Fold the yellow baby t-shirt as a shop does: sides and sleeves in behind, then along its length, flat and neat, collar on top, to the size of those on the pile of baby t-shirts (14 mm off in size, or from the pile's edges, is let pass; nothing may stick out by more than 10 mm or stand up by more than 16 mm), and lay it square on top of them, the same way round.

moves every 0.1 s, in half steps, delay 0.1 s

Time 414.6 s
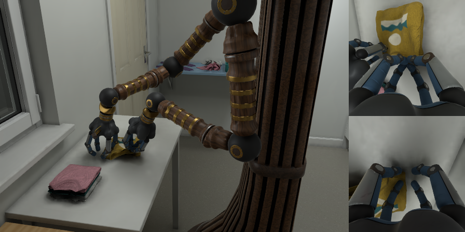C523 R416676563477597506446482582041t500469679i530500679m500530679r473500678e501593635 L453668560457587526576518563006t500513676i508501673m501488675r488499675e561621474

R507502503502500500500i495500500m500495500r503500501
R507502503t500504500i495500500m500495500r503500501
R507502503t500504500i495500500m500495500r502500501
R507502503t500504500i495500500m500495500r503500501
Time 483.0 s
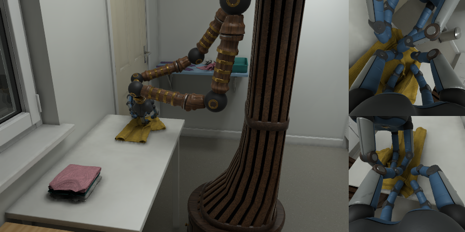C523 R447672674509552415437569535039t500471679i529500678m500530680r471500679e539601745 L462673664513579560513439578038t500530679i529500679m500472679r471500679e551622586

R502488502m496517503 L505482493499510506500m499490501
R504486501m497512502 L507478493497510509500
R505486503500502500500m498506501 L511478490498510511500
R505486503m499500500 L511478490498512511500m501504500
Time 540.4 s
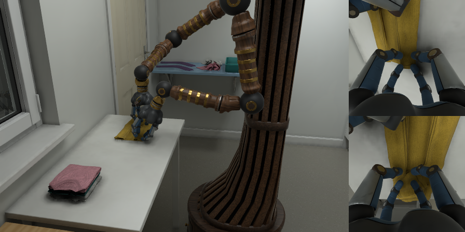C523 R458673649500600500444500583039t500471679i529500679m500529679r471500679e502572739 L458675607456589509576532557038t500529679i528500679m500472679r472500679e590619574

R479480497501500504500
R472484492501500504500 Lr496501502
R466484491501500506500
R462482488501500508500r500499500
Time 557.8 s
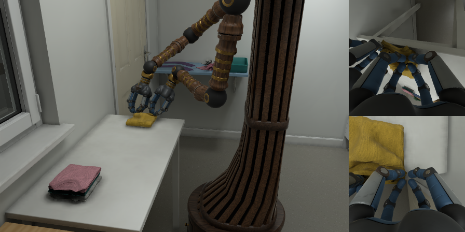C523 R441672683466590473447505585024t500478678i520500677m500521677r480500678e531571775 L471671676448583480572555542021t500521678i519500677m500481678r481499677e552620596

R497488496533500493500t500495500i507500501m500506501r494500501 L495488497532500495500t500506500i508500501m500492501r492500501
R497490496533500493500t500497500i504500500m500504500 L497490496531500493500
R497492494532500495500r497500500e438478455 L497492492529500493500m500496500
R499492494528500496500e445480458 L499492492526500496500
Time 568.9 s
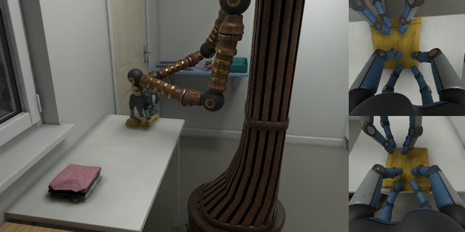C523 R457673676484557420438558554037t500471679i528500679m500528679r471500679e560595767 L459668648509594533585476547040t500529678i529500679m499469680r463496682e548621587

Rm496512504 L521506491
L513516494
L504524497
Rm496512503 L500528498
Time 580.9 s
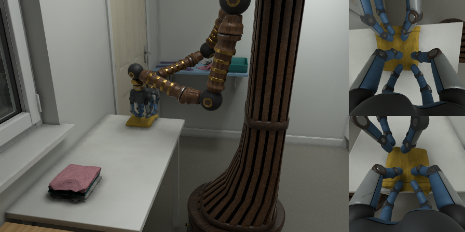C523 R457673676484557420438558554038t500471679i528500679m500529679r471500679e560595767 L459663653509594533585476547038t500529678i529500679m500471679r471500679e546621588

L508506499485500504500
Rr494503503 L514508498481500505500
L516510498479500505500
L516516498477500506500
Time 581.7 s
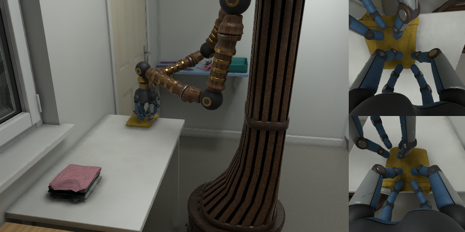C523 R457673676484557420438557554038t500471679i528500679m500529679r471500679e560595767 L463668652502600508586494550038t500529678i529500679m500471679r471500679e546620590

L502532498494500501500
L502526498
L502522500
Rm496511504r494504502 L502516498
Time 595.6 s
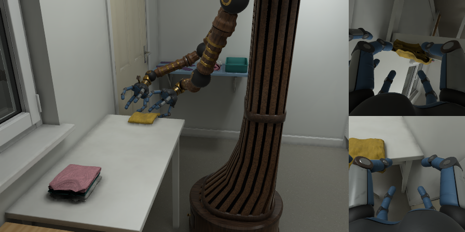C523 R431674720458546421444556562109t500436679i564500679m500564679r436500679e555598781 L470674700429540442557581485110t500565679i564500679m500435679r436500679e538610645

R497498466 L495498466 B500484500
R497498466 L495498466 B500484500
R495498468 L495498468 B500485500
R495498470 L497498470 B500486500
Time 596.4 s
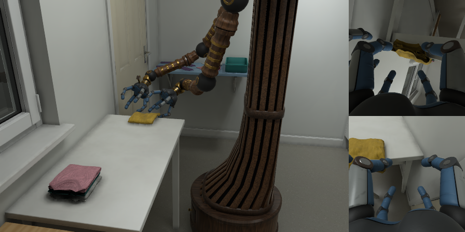C523 R431674719458546421444555562109t500436679i564500679m500564679r436500679e554599790 L469674700429539442557581485110t500565679i564500679m500436679r436500679e545615644

R499498480 L497498480 B500490500
R499498484 L497500484 B500492500
R500498486 L499500484 B500494500
R500498486 L500498486 B500495500
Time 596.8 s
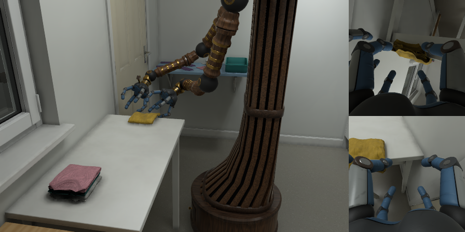C523 R431674720458546421444555562109t500436679i564500679m500564679r436500679e554599793 L469675700429539442557581485110t500565679i564500679m500436679r436500679e548617645

R500498488 L500498490 B500496500
L501498494 B500497500
R502498498
hold
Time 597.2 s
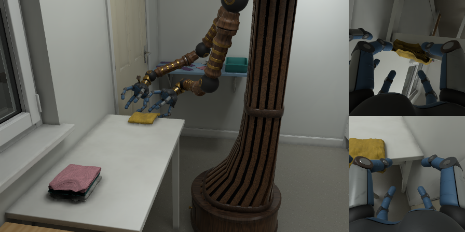C523 R431674720458546421444555562109t500436679i564500679m500564679r436500679e554599794 L470674700429539442557581485110t500565679i564500679m500436679r436500679e549617645

hold
hold
L502498498
Re496504503 Le498508500
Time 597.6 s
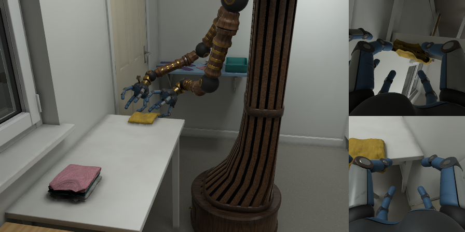C523 R431674719458546421444555562109t500436679i564500679m500564679r436500679e554599794 L470674700429539442557581485110t500565679i564500679m500436679r436500679e549617645

R502496500e499510508 Le500516498
Re500514510 L502496498e501522496
Re500516512 Le501526496
Re500520514 Le499530496
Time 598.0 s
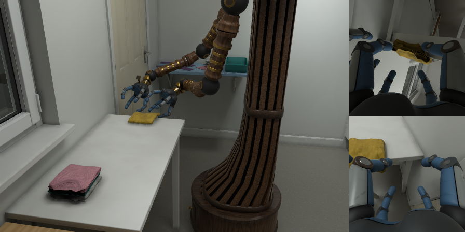C523 R431673720458546421444555562109t500436679i564500679m500564679r436500679e555601796 L470674700429539442557581485110t500565679i564500679m500436679r436500679e550620644

Re501524518 Le499536496
R502496498e499524520 Le500538498
Re499526520 Le500540498
Re499526518 Le500540498
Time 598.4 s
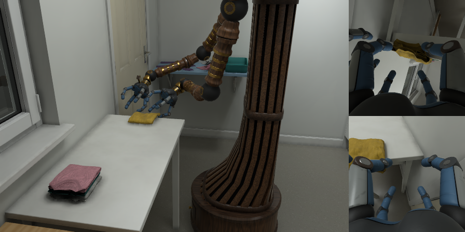C523 R431673720458546422444555562109t500436679i564500679m500564679r436500679e556606800 L470674700429539442557581485110t500565679i564500679m500436679r436500679e551628643

Re497526519 Le500540498
Re497526519 Le498540500
Re497526519 Le496540501
Re497526517 Le496540501
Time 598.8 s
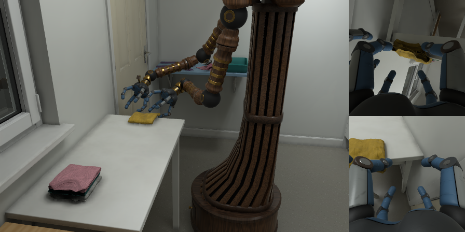C523 R431673720458546422444555562109t500436679i564500679m500564679r436500679e556612805 L470674700429540442557581485110t500565679i564500679m500436679r436500679e552638642

Re495524517 Le496540501
R502498498e496522515 L502500498e494534503
Re496518511 Le494528503
Re495516507 Le494522503
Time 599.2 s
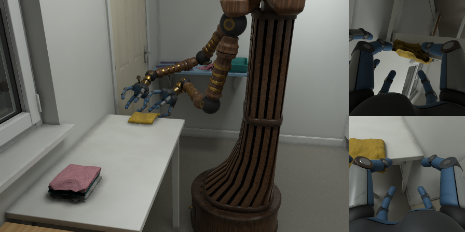C523 R431673719458546422444555562109t500436679i564500679m500564679r436500679e556617810 L470674700429539442557581485110t500565679i564500679m500436679r436500679e552646641

Re497514505 L500500498e494518503
R502500498 Le494514503
L502500498
hold
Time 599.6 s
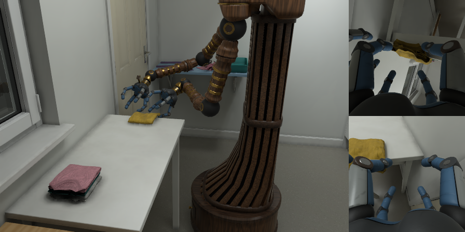C523 R431674720458546422444555562109t500436679i564500679m500564679r436500679e556619812 L469674700429539442557581485110t500565679i564500679m500436679r436500679e551651642

hold
hold
R501502494498498500500t500498500i502500500m500502500r499500500 L504502499498498500500t500501500i502500500m500498500r498500500
R502504489498496500500t500496500i504500500m500504500r496500500 L508502501498494498500t500503500i504500500m500496500r496500500e499498518
R504504489498496498500 L511502502498492498500t500503500e510498527
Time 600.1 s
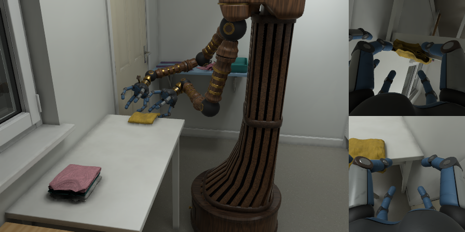C523 R431674719459545421444556561109t500435679i565500679m500565679r435500679e555620811 L470674700429539441557581484110t500565679i564500679m500435679r435500679e551651642

R504504489496496499500 L511502502496494499500e517498528
R504504487496496499500 L510502500496494499500e518496525
R504504487496496501500 L510504498498494498500e516496526
R504504487496496501500 L510502498498492498500e517496528
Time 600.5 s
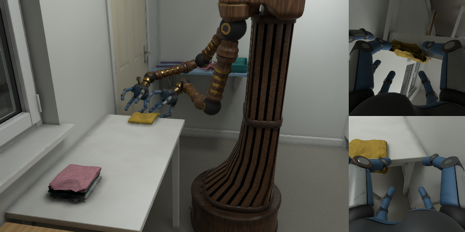C523 R432675717462543418443558558116t500432679i568500679m500568679r432500679e554622809 L472675700433538436559579485116t500568679i568500679m500432679r432500679e555650647

R504506487498496498500 L512504498495492497500e519496529
R504506487498494498500 L512504498495492497500e521496529
R504506487496494499500 L512504496496492499500e523494531
R505508483494494499500 L515506494494490499500e525492532
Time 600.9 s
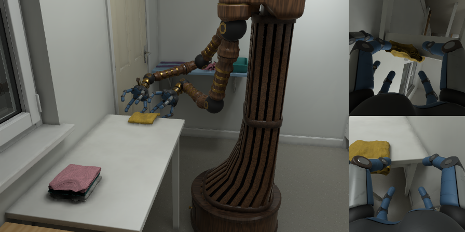C523 R432676715465541416441560554116t500432679i568500679m500568679r432500679e553623806 L474676700438537431562578487116t500568679i568500679m500432679r432500679e559650653

R505508481494494499500 L517508491493488497500e526490536
R507510481494492499500 L518510489493486495500e526490538
R507510479494490499500 L518512485491486495500e526488538
R505512479494492499500 L517512481491486497500e524488535
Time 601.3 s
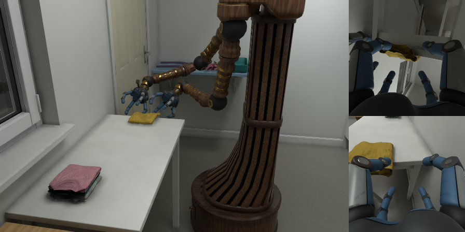C523 R433678711470537412439563548116t500432679i568500679m500568679r432500679e551625802 L478678699445535424564576488116t500568679i568500679m500432679r432500679e565648660

R505510479491492497500 L517512481493486497500e521488531
R507508479491492497500 L517512479493486497500e517488530
R505508481494492499500 L515510479493488497500e514488526
R503508483496494499500 L513508480493490497500e511490520
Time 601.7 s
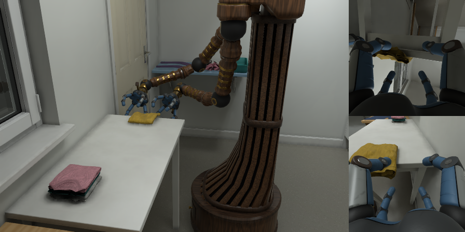C523 R435681707477532408437567540116t500432679i568500679m500568679r432500679e547627797 L481681695454531417567573490116t500568679i568500679m500432679r432500679e570646666

R504506485496494499500 L511508482495492497500e509492517
R504504487 L509506482495492497500e506494515
R502502488498498500500 L506502485498494498500e502496510
R499500484 L500500486498496500500e498498502
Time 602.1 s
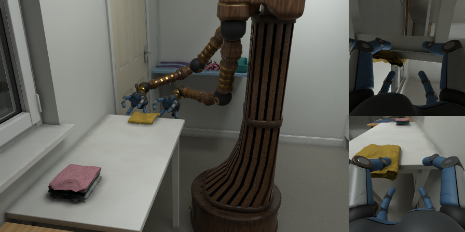C523 R435682704481530406436568535116t500432679i568500679m500568679r432500679e545627793 L484683691460529413570571492116t500568679i568500679m500432679r432500679e572645669

R499500478496500501500 L497500482498498500500e498500498
R498500472 L497500478496498501500e497502496
R496498472496500503500 L496498476496498501500e497502496
R496498472496500503500 L496498476496498501500e497502496
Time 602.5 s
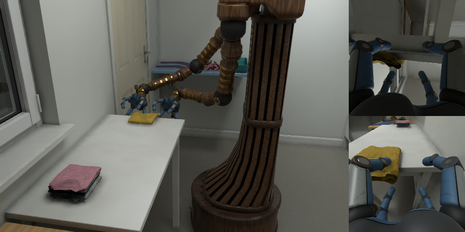C523 R434683699481527406435569533116t500432679i568500679m500568679r432500679e543628791 L483683687462527411570571492116t500568679i568500679m500432679r432500679e572645668

R498500474496500501500 L499500480496498501500
R499498478 L499500482496498501500
R500498488 L500498488498498500500
R501498496
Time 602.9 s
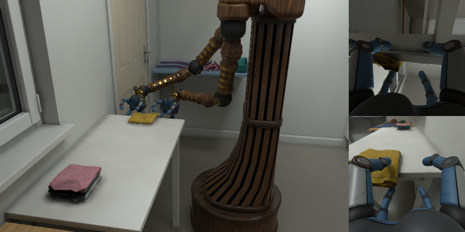C523 R433683694481524405435569531116t500432679i568500679m500568679r432500679e541629787 L483683683464524410570571491116t500568679i568500679m500432679r432500679e572646666

hold
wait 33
Rt500501500i499500500m500499500r501500500 Lt500499500i499500500m500501500r501500500
R504498497t500502500i497500500m500497500r503500500 L500498498502500500500t500498500i497500500m500503500r503500500
R506496497t500506499i491500499m500491499r509500499 L498498500t500494499i491500499m500509499r509500499
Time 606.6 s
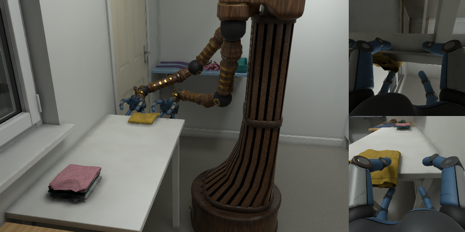C523 R433683694481525405435569531116t500432679i568500679m500568679r432500679e541629787 L483683682464524410570571491116t500568679i568500679m500432679r432500679e572646666

R506496497502500500500t500504500i496500500m500496500r504500500 L496498501502500500500t500496500i496500500m500504500r504500500
R506496497t500504500i495500500m500495500r505500500 L496496501502500500500t500495500i495500500m500505500r505500500
R506496497504500499500t500501500i499500500m500498500r502500500 L498496500504500499500t500498500i499500500m500501500r501500500
R506496497t500501500i498500500m500497500r503500500 L498498500t500498500i497500500m500504500r504500500
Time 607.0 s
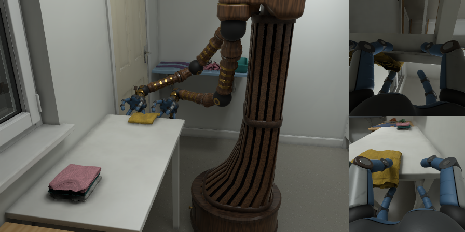C523 R434682694481525405435569531105t500437679i562500678m500562679r438500679e542629788 L482682683464525410570571492105t500562679i562500678m500438679r438500679e572645667

R506496497502500500500t500507499i491500499m500491498r509500498 L498498500502500500500t500493499i490500499m500511499r511500499
R506498497502500500500t500504500i496500500m500496500r504500500 L496496501502500500500t500495500i496500500m500504500r504500500
R506498497504500499500t500504501i496500501m500497501r504500501 Lt500496500i497500500m500503500r503500500
R506496497t500503501i497500501m500497501r503500501 L498498500502500500500t500498500i497500500m500503500r503500500
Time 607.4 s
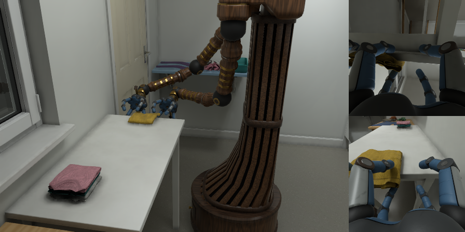C523 R435682693481527406435569533093t500442678i556500678m500555678r445500678e543629789 L481682684465527411571571493091t500556678i555500678m500446678r446500678e572645667

R506496497502500500500t500504500i496500500r504500500 L498498500504500499500t500499500i499500500m500501500r501500500
R508498497502500500500t500505500i495500500m500495500r505500500 L498496500t500496500i496500500m500504500r504500500
R508496497502500500500t500505500i495500500m500496500r504500500 L498496500502500500500i496500501m500504501r504500501
R506496497502500500500t500505500i495500500m500495500r505500500 L498496498502500500500t500496501
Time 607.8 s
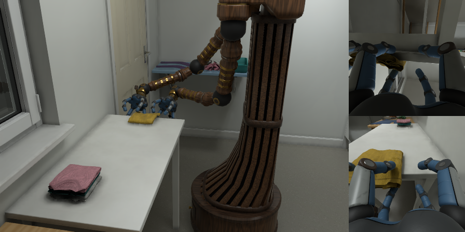C523 R436682693481529406436568534086t500447679i552500679m500552679r448500679e544629790 L480682684465529411571570495087t500554678i553500678m500447678r447500678e571645668

R506496497504500499500t500505500i496500500m500496500r504500500 L498498498504500499500t500496500i496500500m500504500r504500500
R506496497t500503499i496500499m500495499r505500499 L498498498t500495500i495500500m500506500r506500500
R506496499502500500500t500502500i499500500m500498500r502500500 L498496500502500500500t500495500i495500500
R506498497502500500500t500505500i496500500m500495500r504500500 L496496501502500500500t500495500i495500500m500505500r505500500
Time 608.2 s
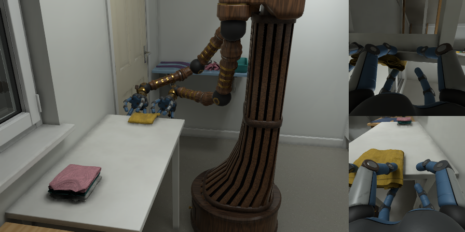C523 R437681693481531407436568536074t500453679i547500678m500547679r453500679e544628792 L479682684465531412571570496076t500548679i548500679m500453679r453500679e571645668

R506496497502500500500r504500501 L496496499504500499500t500495500i495500500m500505500r505500500
R508496497502500500500t500505500i496500500m500495500r504500500 L498496498t500498499i496500499m500504499r504500499
R506496497504500499500t500505500i496500500m500495500r505500500 L498498498502502500500t500493498i490500497m500511497r511500497
R506496497i496500500m500495500r505500500e493490509 L498498500502502500500t500496500i496500500m500504500r504500500
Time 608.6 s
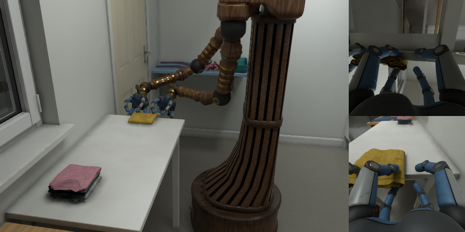C523 R438681693481532407436568537064t500458679i543500678m500542679r458500679e545628793 L478681684465533412572570498064t500542679i542500679m500459679r459500679e571645668

R506496499502500500500t500505500i496500500m500495500r505500500 L498496498502500500500i497500501m500503501r503500501
R506498499502500500500t500504500i496500500m500495500r505500500 L498496498502500500500t500498501i498500501m500502501r502500501
R506498497502500500500t500505500i496500500m500495500r505500500 L498498498504500499500t500496500i496500500m500504500r504500500
R506496497504500499500t500505500i496500500m500495500r505500500 L498498500t500496500i496500500m500505500r505500500
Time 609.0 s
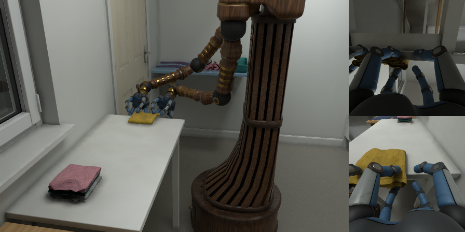C523 R439681693481534408436567538052t500464679i539500678m500536679r463500679e545627795 L477681685465534413572570498054t500538679i537500679m500464679r464500679e571645668

R508496497t500505500i496500500m500495500r505500500 L496496501502500500500t500496500i496500500m500504500r504500500
R508496497502500500500t500505500i494500500m500495500r506500500 L496496499502500500500t500496500i496500500m500505500r504500500
R506496499502500500500t500504500i496500500m500495500r506500500 L498496498t500496500i496500500m500505500r505500500
R506496499t500505500i496500500m500495500r506500500 L498498498504500499500t500496500i496500500m500505500
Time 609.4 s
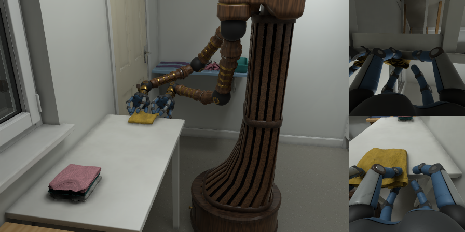C523 R440680693481536409437567539040t500470679i533500679m500530679r469500679e546626796 L476680685465536413572569499043t500532678i532500679m500469679r469500679e571644669

R506496497504498499500t500504500i496500500m500496500r505500500 L498498500t500496500i496500500m500505500r505500500
R506496497t500505500i493500500m500495500r506500499 L498496498502500500500t500496500i496500500m500505500r505500500
R506498499502500500500t500504500i495500500m500495500 L498498500502500500500t500496500i495500500m500505500r505500500
R506502499502500500500t500505500i495500500m500495500r506500500 L498500500t500496500i495500500m500505500r505500500
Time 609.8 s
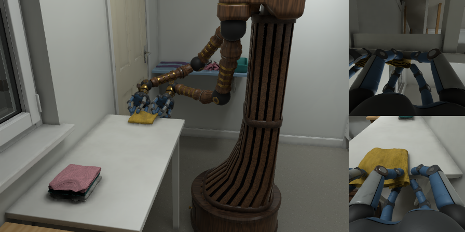C523 R441680693482538409437566540029t500476679i528500679m500525679r476500679e545625797 L476680686465538414573569501032t500527678i528500679m500475679r475500679e571644669

R506502499502500500500t500505500i495500500m500496500 L498502500502500500500t500496500i495500500m500505500r505500500
R506502497504500499500t500506500i495500500m500494500r505500500 L496502499504500499500t500496501i495500500m500506500r505500500
R506502497i495500500r505500499 L496502499t500496500i495500500m500506499r505500500
R506502497502500500500i495500500 L498502500t500495500i494499500
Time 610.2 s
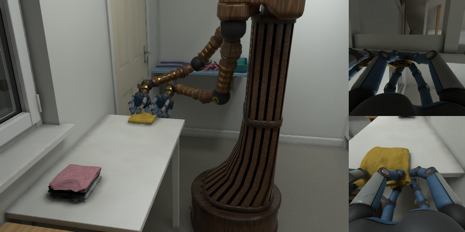C523 R442681693482540410437566541019t500480680i522500679m500519679r480501680e546625798 L475681686466539415573568502023t500522679i522501679m499480680r480500679e570644670

R506502497t500505497i497500498m500496498r506499497 L500502500502500500500t500498499i497499498m501505498r503500498
Rt500510495i491500495m500489494r513498493 Lt500495497i491499495m502511495r509500495
R504502497t500513493i488500493m500486492r517498491 Lt500498500i497499499m502503499r501500500
Rt500513494i488500494m500487493r518497491 Lt500499500i496499499m502506497r503500499
